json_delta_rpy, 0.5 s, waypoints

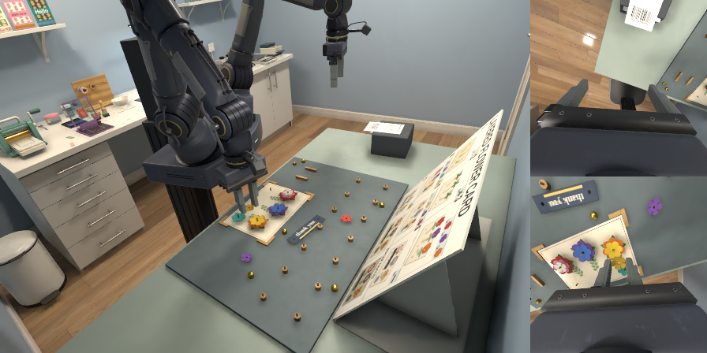R 347 -376 76, 0 -1 -100, -52 -85 0, 26. L 469 162 228, 0 0 -100, 0 -100 0, 110. Base. Camera 653 -888 522, -37 76 -53, 92 36 -13

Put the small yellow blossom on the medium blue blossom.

{"right": {"position": {"x": 49.4, "y": 58.6, "z": -16.9}, "rotation": {"roll": 0.2, "pitch": -0.2, "yaw": -17.1}, "grip": 0.22}, "left": {"position": {"x": -0.2, "y": 0.5, "z": -0.2}}, "base": {"forward": -0.2, "left": 0.8, "turn_left": 0.0}}
